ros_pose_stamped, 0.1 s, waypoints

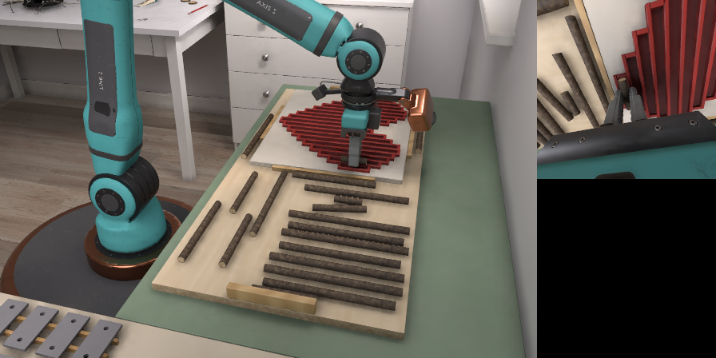R 600 -195 51, 0 0 -100, 35 94 0, 12. Camera 372 -1155 603, 4 85 -52, 100 -6 -2
pose: {position: {x: 0.6004, y: -0.1950, z: 0.0510}, orientation: {x: 0.176, y: 0.984, z: -0.002, w: 0.001}}
gripper: {position: 0.0124}

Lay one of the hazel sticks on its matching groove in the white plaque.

pose: {position: {x: 0.6017, y: -0.1959, z: 0.0445}, orientation: {x: 0.174, y: 0.985, z: -0.002, w: 0.001}}
gripper: {position: 0.0000}
